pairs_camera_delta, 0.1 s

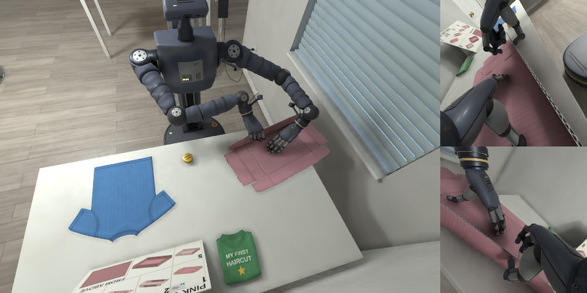R 184 -43 1040, 7 67 74, 54 60 -59, 23, tips 17 21 106, 16 74 108, 6 43 74, -10 40 66, -22 39 60. L 331 -23 1098, -5 54 84, 84 -43 33, 96, tips 15 37 105, 27 -134 107, 6 -143 108, -17 -141 101, -36 -122 88. Base. Camera 1677, 5 -53 -85

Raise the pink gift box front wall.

R: position x=-5 y=-6 z=+11 rotation rx=-0.2 ry=+0.2 rz=-0.2 grip=+1 thumb thumb_x=+0 thumb_y=-1 thumb_z=+0 index index_x=+0 index_y=+0 index_z=+0 middle middle_x=+0 middle_y=+0 middle_z=+0 ring ring_x=+0 ring_y=+0 ring_z=+0 little little_x=+0 little_y=+0 little_z=+0 | L: position x=+0 y=+5 z=+15 rotation rx=+1.7 ry=+1.4 rz=+0.4 thumb thumb_x=+0 thumb_y=-1 thumb_z=+1 index index_x=+1 index_y=+5 index_z=+4 middle middle_x=+4 middle_y=+11 middle_z=+8 ring ring_x=+0 ring_y=+0 ring_z=+0 little little_x=+0 little_y=+0 little_z=-1 | base forward=+0 left=+0 turn_left=+0.0
